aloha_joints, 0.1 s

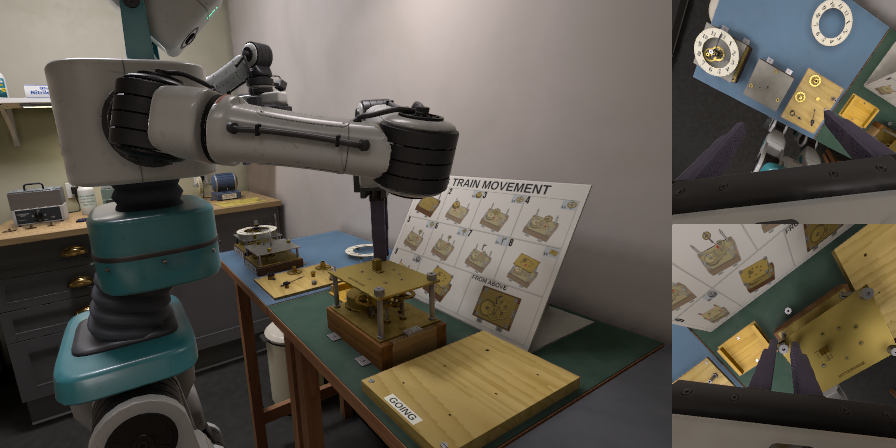R joints 75 40 -72 109 82 -102 111, 427 -161 134, 0 0 -100, -69 -72 0, 22. L joints 118 57 -87 117 -63 106 -78, 353 239 317, 0 0 -100, 61 -79 0, 128. Torso joints 390. Base. Camera 1 -772 357, 46 86 -21, 87 -49 -7
[2.065, 0.990, -1.515, 2.044, -1.106, 1.852, -1.361, 1.00, 1.304, 0.692, -1.252, 1.910, 1.423, -1.774, 1.930, 0.17, 0.390, 0.000, 0.000, 0.000]

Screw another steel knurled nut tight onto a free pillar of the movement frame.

[2.065, 0.990, -1.515, 2.044, -1.106, 1.853, -1.361, 1.00, 1.313, 0.695, -1.262, 1.910, 1.429, -1.767, 1.460, 0.17, 0.390, 0.000, 0.000, 0.000]
